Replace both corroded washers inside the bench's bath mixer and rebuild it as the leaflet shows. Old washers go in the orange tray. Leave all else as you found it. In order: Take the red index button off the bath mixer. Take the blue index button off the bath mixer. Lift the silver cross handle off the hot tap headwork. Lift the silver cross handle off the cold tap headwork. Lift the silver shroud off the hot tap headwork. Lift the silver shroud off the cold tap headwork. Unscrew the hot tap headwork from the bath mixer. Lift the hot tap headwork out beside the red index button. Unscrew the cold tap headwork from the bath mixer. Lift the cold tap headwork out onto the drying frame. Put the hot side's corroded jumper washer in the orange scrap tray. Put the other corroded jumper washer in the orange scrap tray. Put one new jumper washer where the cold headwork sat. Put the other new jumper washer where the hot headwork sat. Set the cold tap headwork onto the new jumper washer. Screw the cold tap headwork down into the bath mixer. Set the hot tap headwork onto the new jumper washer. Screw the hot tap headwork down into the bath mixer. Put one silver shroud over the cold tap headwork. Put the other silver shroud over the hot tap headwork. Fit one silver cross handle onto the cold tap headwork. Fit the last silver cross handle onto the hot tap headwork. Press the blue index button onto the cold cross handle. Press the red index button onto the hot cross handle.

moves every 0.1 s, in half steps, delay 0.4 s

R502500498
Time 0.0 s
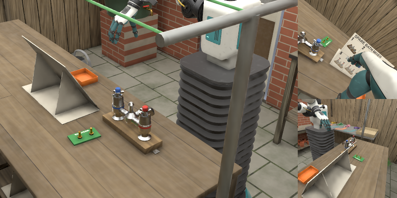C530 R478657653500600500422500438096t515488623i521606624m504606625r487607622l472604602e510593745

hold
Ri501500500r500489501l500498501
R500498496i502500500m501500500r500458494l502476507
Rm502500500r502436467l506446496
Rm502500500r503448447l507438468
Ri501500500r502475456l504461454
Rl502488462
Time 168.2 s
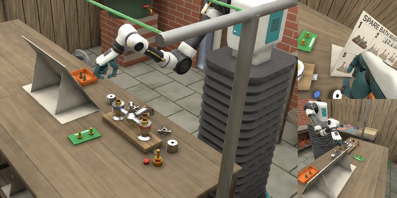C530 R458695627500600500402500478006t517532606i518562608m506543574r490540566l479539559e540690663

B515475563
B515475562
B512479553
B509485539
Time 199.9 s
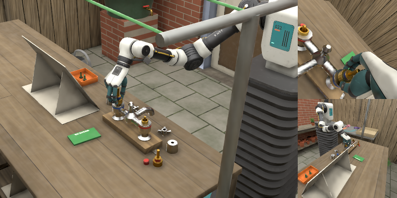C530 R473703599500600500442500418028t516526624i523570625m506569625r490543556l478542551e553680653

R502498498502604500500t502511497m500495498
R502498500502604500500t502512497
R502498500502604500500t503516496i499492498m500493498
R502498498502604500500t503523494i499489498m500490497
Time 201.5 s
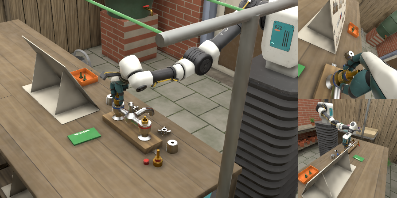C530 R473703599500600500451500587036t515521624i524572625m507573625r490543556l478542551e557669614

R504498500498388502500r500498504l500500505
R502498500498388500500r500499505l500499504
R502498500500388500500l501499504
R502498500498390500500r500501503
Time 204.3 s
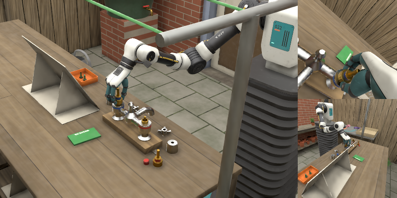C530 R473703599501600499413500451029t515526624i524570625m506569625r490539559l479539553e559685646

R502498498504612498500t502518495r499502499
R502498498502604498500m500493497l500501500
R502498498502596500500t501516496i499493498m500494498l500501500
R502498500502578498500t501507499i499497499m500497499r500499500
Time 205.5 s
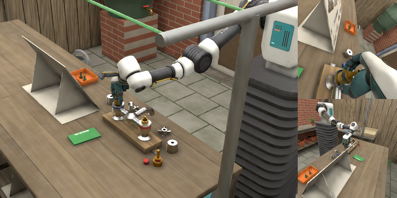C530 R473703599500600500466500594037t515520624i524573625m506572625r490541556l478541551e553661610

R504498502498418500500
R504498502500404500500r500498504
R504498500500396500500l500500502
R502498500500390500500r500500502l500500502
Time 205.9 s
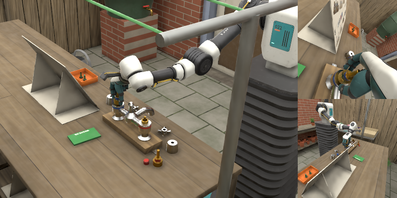C530 R472703598500600500449500586040t515519624i524574625m506574625r490541560l478540554e557670615

R502498500498390502500r500501502
R502498500498388502500
R502498500498388500500
R502496500498388500500
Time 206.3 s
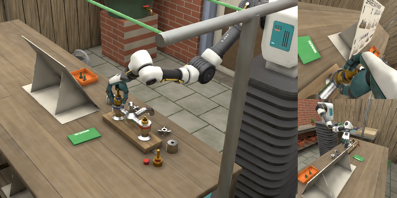C530 R473703599501600500405501533040t515519624i524574625m506575625r490539564l478539558e562684630

R502496498498390498500
R502498500498392498500
R500498500498396498500
R500498500498402500500
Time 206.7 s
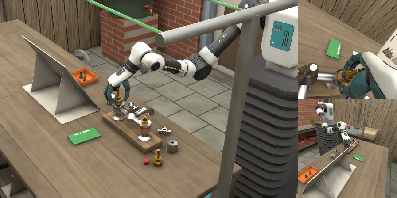C530 R473703599500600501411500454040t515519624i524574625m506575625r490540566l478539559e557684649

R500496498498414500500
R500496500498424500500
R502496500498434498500t500505500i500496500m500496500
R502498498500446498500
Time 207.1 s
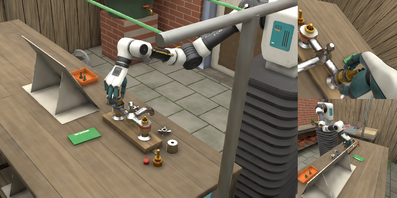C530 R473704599500600501468501405040t515519624i524574625m506575625r490540566l478539559e548673651

R502498498500458500500i500496500m500496500
R504496500500488502500t500504500i500496500m500496500
R504496500500520502500t500511497i499495499m500495498
R504500502502544500500t502526492i498489497m500489496r500500497l501500498
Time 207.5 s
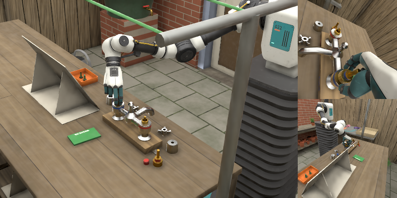C530 R472703599501600500519500402036t515521624i524572625m506573625r490540566l478539559e540658639

R504500500502560500500t504536486i498483495m500484493
R504498500500568500500t505533487r500500497l501501497
R504498500498576500500t505532488i498483495m499484494r500500497
R504498498500588500500t505530489l501500498
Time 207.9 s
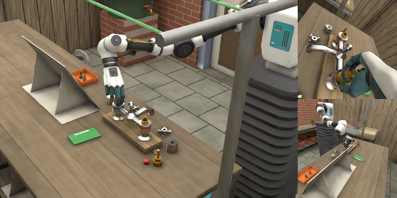C530 R472703599500600500521500402031t514524624i524570625m506570625r490540566l478539559e541662642

R504498498500598500500t505527491i497486496m499486495r500500497l500500498
R504498498500604500500t504524492i498487497m500488496l500500498
R502498498500610500500t504521494i498489497m500490497r500501497l500500498
R502498498502612500500t503519495i499489498m500491497l500501498
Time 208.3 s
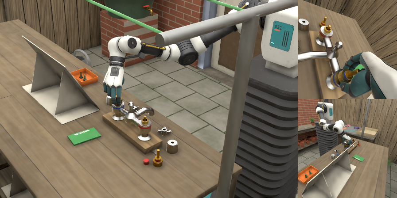C530 R472703599501600500470500405028t514526624i525570625m506569624r490540562l479540556e549675653

R502498498502614500500t503518496i499490498r500501498l500501498
R502500498502612500500t503517496m500492498r500501498l500501498
R502500498504612500500t503517496i498491498
R502500498504614500500t502516496i498492498m500493498r499501499l500501499
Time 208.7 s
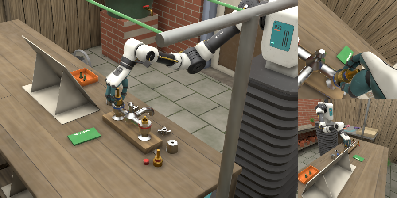C530 R473703599501600499413500451029t515525624i524570625m506569625r490540559l479540553e559685646

R502500498504612498500m500494498r499502499
R502498498502602498500t501516496i499493498
R502498498502596498500t502513497i499494499m500495499
R502498498502580500500t501506499i500498500m500498500r500499500
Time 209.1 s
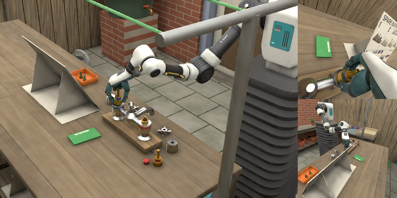C530 R473703599500600499404500529029t516524625i524569625m506568625r490541556l478541551e562683627

R502498500504560500500t501500500i500501500m500501500
R502498500502520498500t501497500i500503500m500503500
R502498500500480498500t501496500i500505500m500505500
R504500500500444498500
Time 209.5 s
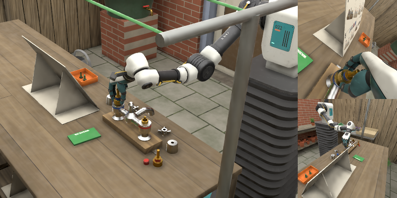C530 R473703599500600499447501585030t515524624i523569625m506569625r490543556l478542551e556668613

R504498500500422500500i500501500m500502500
R504498500500410500500r500499503l501498502
R504498500500400500500i500500499r500499504l500499503
R504498500500394500500i500501500r500499508l500499503
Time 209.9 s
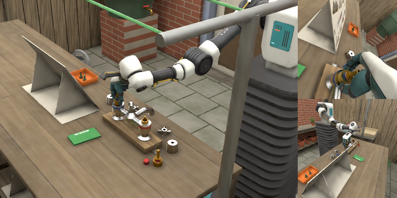C530 R472704599500600500446500584039t515520625i524574625m506573625r490542556l478542551e557670614

R502498500500390500500m500501500l501499506
R502498498498388500500l501499505
R502498498498388500500r500500502
R502496500498388500500r500500502l500500502
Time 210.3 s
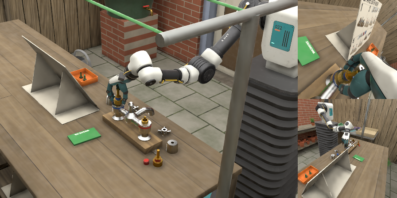C530 R473704599501600500408500538040t515519625i524573625m506574625r490541559l478541553e562683629

R502496500498388500500
R502498500498390498500
R500498500498394498500
R500496500496400498500
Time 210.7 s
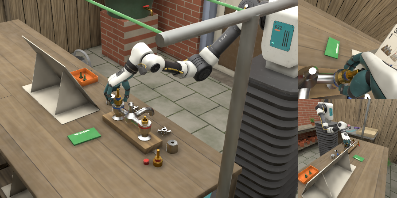C530 R473704599500600501408501460041t515519625i524575625m506575625r490540565l479540558e558684647

R500496498496412498500
R500496498498422500500
R502498498500430500500t500506500i500495500m500495500
R502496500500440500500
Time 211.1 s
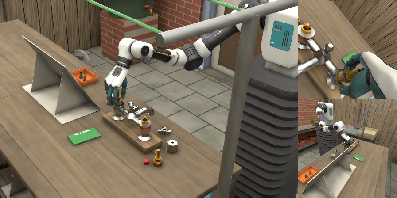C530 R473704599500600501462501407041t515519625i524575625m506575625r490540566l478539559e548674652

R502496498500452500500i500495500m500495500
R504496500500470500500t500501500i500499500m500499500
R506496501500486500500t501515496i499493498m500493497r500500498l500500499
Rt502528490i499488496m500488495r500500497l501500497
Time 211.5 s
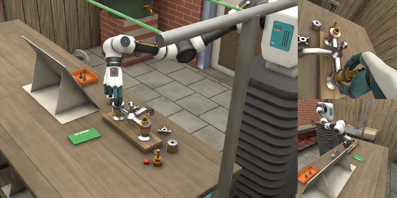C530 R472704599500600500517500401036t515521625i524572625m506572625r490540566l478539559e540660640

Rt502532488i498486496m500486494
Rt501521494i499490498m500490497r500500497
Rt500518495i499491498m500491497r500500497l501500498
Rt500517495i499492498l500500498
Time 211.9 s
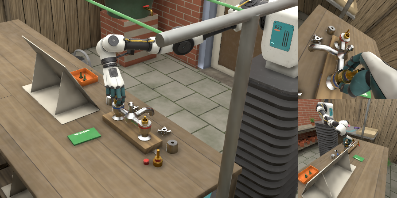C530 R472704599500600500535500406030t516525624i523570625m506570625r490540565l478539559e538651635

R504496498t500516495i499493498m500492497r500500497l500500498
Rt500514496i499494499m500493498l500500498
Rr500501497l500501498
Rt500516496l500501498
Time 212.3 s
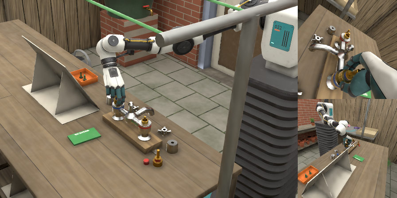C530 R472704599500600500535500406029t516525624i524569625m506570625r490540562l479540556e538652635

Rt500517496i499493499r500501498l500501498
R504496500500504500500t500516496r500501498
R502496500500518500500l500501499
R502496500500534500500t500515496i499494498r500501499l500501499
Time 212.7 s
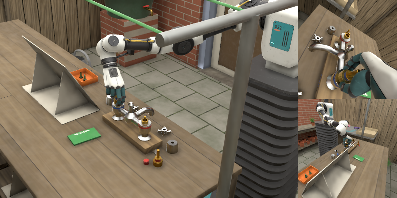C530 R472704599500600500534500406030t516525624i524569625m507570625r490541559l479540553e538652635

R502496500500550502500r500501499
R504496500500562502500
R504496500500570500500r499501499
R502496498500580500500t502517495i499493498m499491497
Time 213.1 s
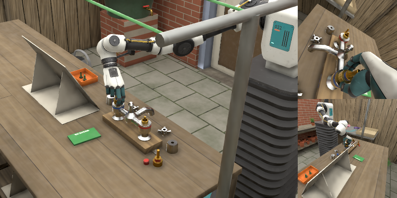C530 R472704599501600500526500404030t515525624i524569625m507570625r490542557l478541551e540659640

R502496498500592500500t502516496i499494499m499492497
R502496498500602500500
R502496500500606500500t502519495i499492498m500491497
R502496500500610500500t502521493i499490497m500489496
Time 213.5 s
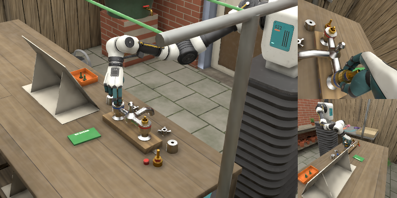C530 R473704599500600500482500402030t514525624i524569625m507570625r490543556l478542551e548673651

R502496500502612500500t502523493i499489497m500488496
R502496500502612500500
R502496500504612500500
R502496500504612500500t502519494i498491498m499490497
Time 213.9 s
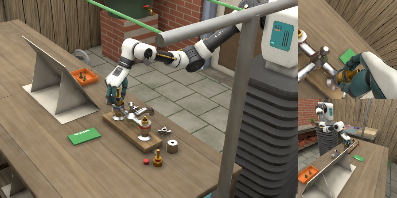C530 R473704599501600500420500439029t515526624i524570625m506570625r489543556l478542551e558684649

R502496500504612500500t501516495i499493498m499492497
R502496500502608500500t501514496i499494499m499493498
R502496500502602500500
R504496500502590500500t500510498i499496500m500495499
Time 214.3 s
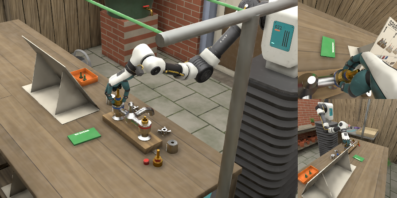C530 R473704598501600499401501515029t515526624i524569625m507570625r489543556l478542551e562684630

R504496502502572500500t500503500i500499500m500499500
R504496502502548500500t500499500i500501500m500501500
R504496500500508500500t500498500i500504500m500504500
R504496500500468500500t501498500
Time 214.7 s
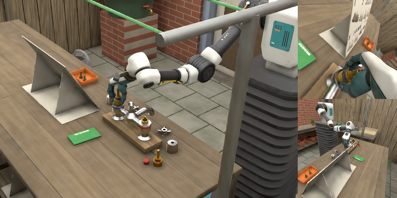C530 R473704598501600500439501579030t516525624i524569625m506570625r489543556l478542551e557670614

R504500500500434500500
R502500500498416500500t500499500i500500499
R504500500498402500500t500498500r500500501
R504498500500394502500t499498500i500501500r500499502l500499501
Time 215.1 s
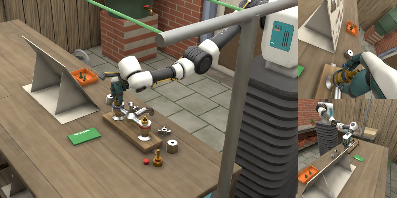C530 R473703598500600500453500588036t516522624i524572625m506573625r489543556l478542551e556667613

R504498500500390502500r500498506l501498505
R502498500498390500500r500499504l500498504
R502498500498388500500l501499506
R502498500498388500500r501498504
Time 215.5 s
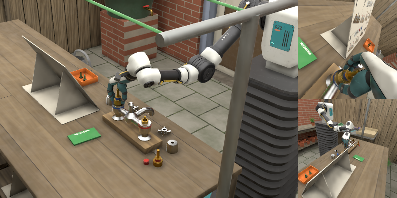C530 R473704599501600500413501549038t516520624i524572624m506574625r490543556l478542551e562682626

R502498500498388500500l501499504
R502498500498388500500l500500502
R502498500498390498500r500500502l500500501
R500498500498396498500
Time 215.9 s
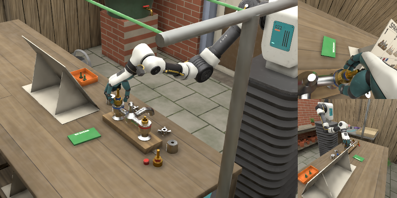C530 R473704599500600501404500472040t515519624i524574625m506574625r490541561l478540556e559685645

R500496498498406498500
R500496498498416498500r499501501
R500496500498424500500
R502498500498434500500t500505500i500496500m500495500
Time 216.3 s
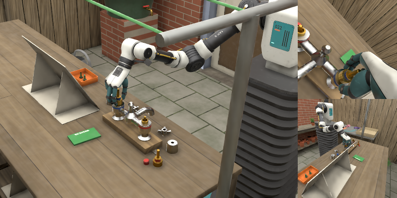C530 R473704599500600501453501412040t515519624i524574625m506574625r491539565l478539559e550676653

R504498498498446500500
R504496498500462500500t500505500i500496500m500495500
R502496500502494500500t500501500i499500500m500499500
R502498500502524500500t501513497i499495499m500494498r500500499l501500499
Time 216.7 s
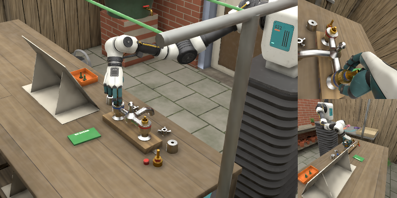C530 R472704599500600500510500401040t515519624i524574625m506574625r490540566l478539559e541662642

R504500502500550500500t502525492i498489497m500489495r500500497l501500497
R504498500500564502500t502525492i499488497m500488495
R504498500500570502500t502523493r500500497
R504498498500580500500r500500497l501500498
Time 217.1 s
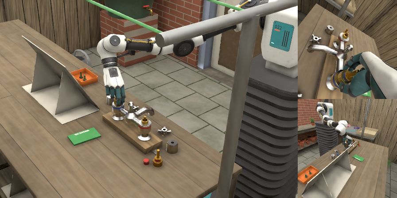C530 R472703599501600500527500404033t515523625i524571625m506570626r490540566l478539559e540658639

R504498498500592500500t502519495i498490498m499490497l501500498
R504498498500602500500t503517495i498491498m499491497r500500497l500500498
R504498498500608500500t503519495m499490497r500501497l500500498
R502498498500610500500t503520494i498490498l500500498
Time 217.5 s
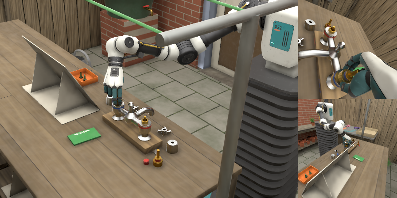C530 R473704599500600501482501402029t515526624i524570625m507570625r490540563l479539557e548673651

R502498498502612502500i499489497m500489496r500501497l500501498
R502498500502614500500r500501498l500501498
R502498500502614500500i499490497m500490496
R502498500502612500500m500491497r500501499l500501499
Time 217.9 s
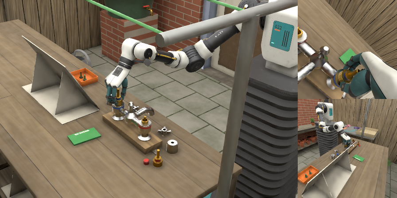C530 R473704599501600500421500439029t515526624i524570625m506570625r490540559l479540554e558684649

R502498498504612500500t501516496i498492499m500493498r500501499l500501499
R502498498502608498500t501514496i498493499m500494498
R502498500502600500500r500501499
R502498500502590500500t501510498i499495499m500496499
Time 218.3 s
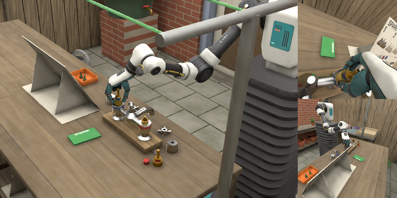C530 R473704599500600499401500515029t516526624i524570625m506569625r490541557l478541552e562684630

R504496500502574500500t500503500i500499500m500499500
R504496500502554500500t500499500i500502500m500502500r500499501
R504498500500528500500t500498500i500504500m500504500
R504498500t500497500i500504500m500504500
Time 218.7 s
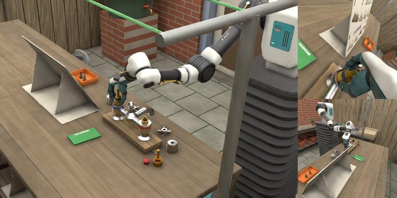C530 R473704598500600500438500578030t515525624i524570625m506569625r490542556l478542551e557670615

Rt501498500
Ri500501500m500501500
Rt500498500r500499502l500499501
Rr500500504l501498506
